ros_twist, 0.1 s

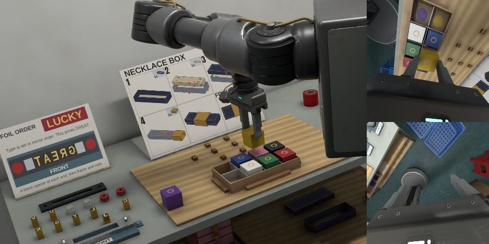R 445 -388 381, 0 0 -100, 0 -100 0, 110. L 423 356 131, 1 -1 -100, 78 63 0, 44. Base. Camera -1021 213 832, 89 20 -41, 15 -98 -16

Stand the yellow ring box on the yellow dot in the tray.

right_twist: {linear: {x: 0.000, y: 0.000, z: 0.000}, angular: {x: 0.00, y: 0.00, z: 0.00}}
right_gripper: {position: 0.110}
left_twist: {linear: {x: -0.119, y: 0.195, z: -0.023}, angular: {x: 0.01, y: 0.02, z: -0.26}}
left_gripper: {position: 0.043}
cmd_vel: {linear: {x: 0.000, y: 0.000}, angular: {z: 0.00}}
